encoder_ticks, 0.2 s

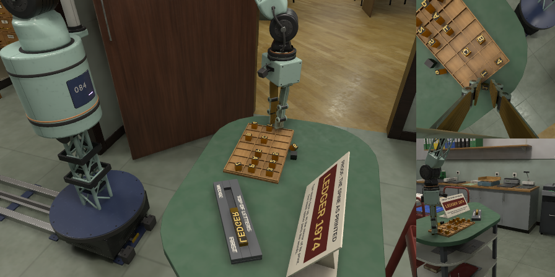R joints -9 60 89 0 31 -34, 887 129 39, 0 0 -100, -68 74 0, 27. Torso joints 249. Camera 1049 -858 647, -33 75 -57, 93 37 -6
1950,2736,3058,2044,2398,1666,27,249

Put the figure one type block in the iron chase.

1950,2736,3058,2044,2398,1666,1,249
